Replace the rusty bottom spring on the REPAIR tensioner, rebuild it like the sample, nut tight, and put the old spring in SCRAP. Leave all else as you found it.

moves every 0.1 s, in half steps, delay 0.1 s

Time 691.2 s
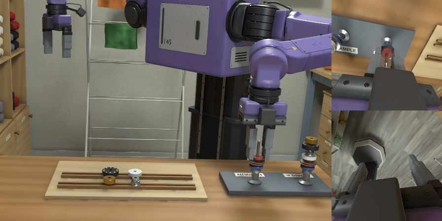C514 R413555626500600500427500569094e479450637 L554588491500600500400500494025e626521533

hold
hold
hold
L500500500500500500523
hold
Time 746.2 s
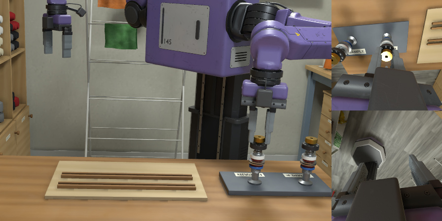C514 R413555626500600500427500569094e479450637 L554578491500600500405500531024e627523534

L502500501500636500500
L502500501500636500500
L502500501500636500500
L502500501500638500500
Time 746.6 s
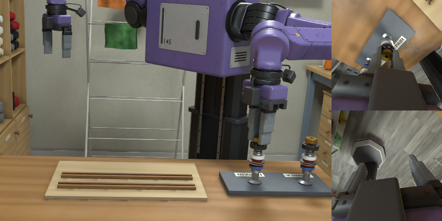C514 R412555626500600500427500569094e479450637 L554578491500600500460500592024e627524534

L502500501500638500500
L502500501500638500500
L500500500500636500500
L500500500500636500500
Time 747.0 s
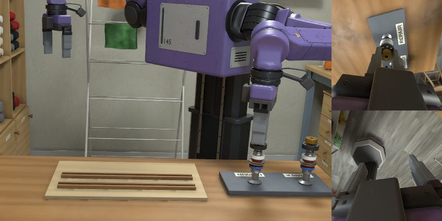C514 R412555626500600500427500569094e479450637 L554578491500600500544500590024e627525535

L500500500500636500500
L500500500500636500500
L500500500500636500500e499516502
L500500500500638500500
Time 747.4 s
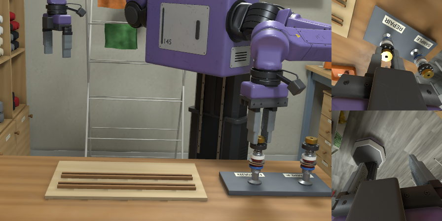C514 R413555626500600500427500569094e479450637 L554578491500600500596500526024e626526534

L500500500500638500500
L500500500500638500500
L500500500500636500500
L500500500500636500500
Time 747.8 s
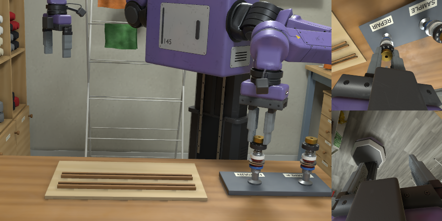C514 R413555626500600500427500569094e479450637 L554578491500600500583500444024e626528535

L500500500500628500500
L500500500500590500500
hold
L500500500500512500500
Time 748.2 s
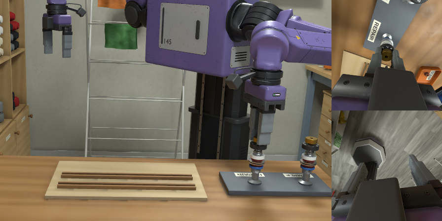C514 R413555626500600500427500569094e479450637 L554579491500600500531500405024e626529535

hold
hold
L500500500500496500512
L500500500500484500500
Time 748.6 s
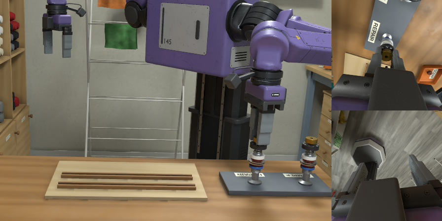C514 R413555626500600500427500569094e479450637 L554579491500600500525500403024e626530535

L500500500500444500500
L500498500500404500500
L500498500500376500500
L499500502500368500500
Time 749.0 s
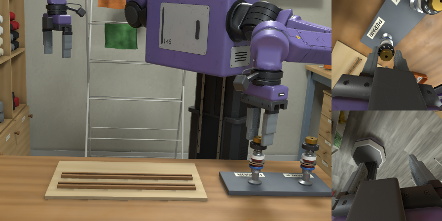C514 R413555626500600500427500569094e479450637 L554578491500600500561500421036e626529535

L500500500500364500500
L500500500500364500500
L500500500500364500500
L500500500500364500500
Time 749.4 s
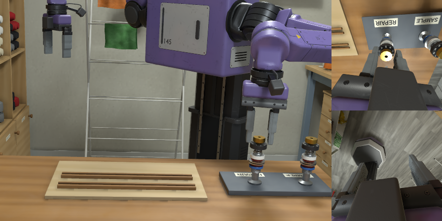C514 R413555626500600500427500569094e479450637 L554578491500600500600500493036e626527535

L499500502500364500500
L500500500501366498500
L500500500501366498500
L500500500500364500500
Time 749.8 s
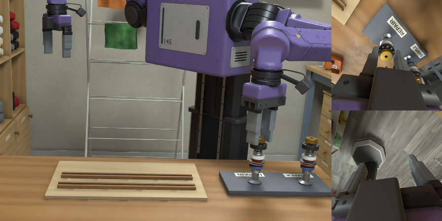C514 R413555626500600500427500569094e479450637 L554579491500600500571500570036e626526535

L500500500500364500500
L500498500500364500500
L500500500500366500500
L500500500500366500500
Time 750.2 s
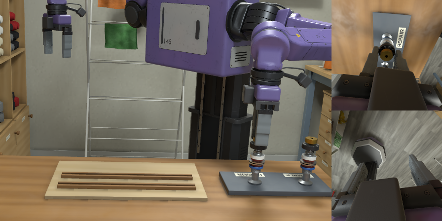C514 R413555626500600500427500569094e479450637 L554578491500600500494500600036e626524534

L499500502500366500500
L499498502500364500500
L499500502500364500500
L500500500500364500500
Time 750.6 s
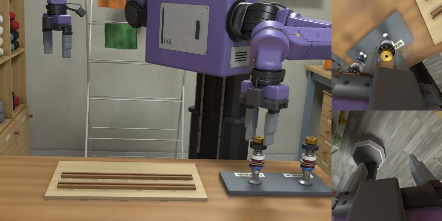C514 R413555626500600500427500569094e479450637 L554578492500600500421500562036e627523534

L500500500500364500500
L500500500500372500500
L500500500500412500500
hold
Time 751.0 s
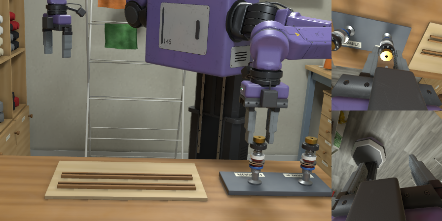C514 R413555626500600500427500569094e479450637 L554579492500600500401500485036e626522534

L500498500500488500500
hold
hold
L500500500500500500464
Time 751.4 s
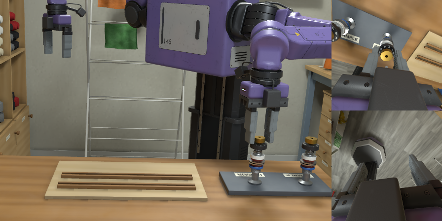C514 R413555626500600500427500569094e479450637 L554578491500600500403500474036e626522534

hold
hold
hold
L500500500500508500500
L500500500500546500500
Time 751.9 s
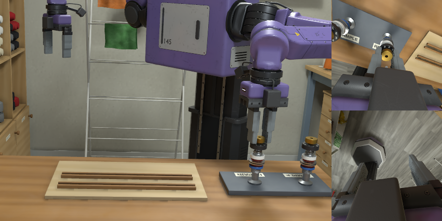C514 R413555626500600500427500569094e479450637 L554578491500600500403500474024e626522534

L500500500500590500500
L500500500500622500500
L500500500500630500500
L500500500500632500500
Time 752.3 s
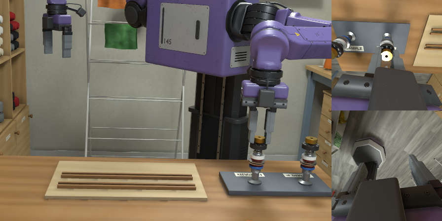C514 R413555626500600500427500569094e479450637 L554578491500600500402500519024e626523534

L500500500500632500500
L500500500500632500500
L500500500500632500500
L500500500500632500500
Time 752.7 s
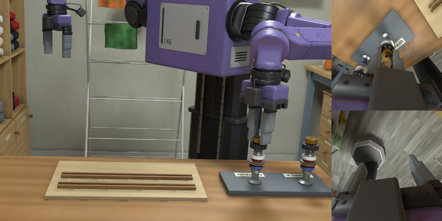C514 R413555626500600500427500569094e479450637 L554578491500600500447500585024e627524534

L500500500500632500500
L500500500500632500500
L500500500500632500500
L500500500500632500500
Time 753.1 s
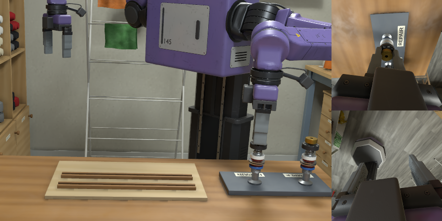C514 R413555626500600500427500569094e479450637 L554578491500600500527500596024e627525534

L500500500500632500500e496510498
L500500500500632500500
L500500500500632500500
L500500500500632500500
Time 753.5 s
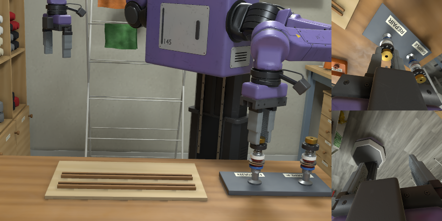C514 R413555626500600500427500569094e479450637 L554579491500600500584500554024e626526535

L500500500500630500500
L500500500500620500500
L500500500500604500500
L502500501500578500500
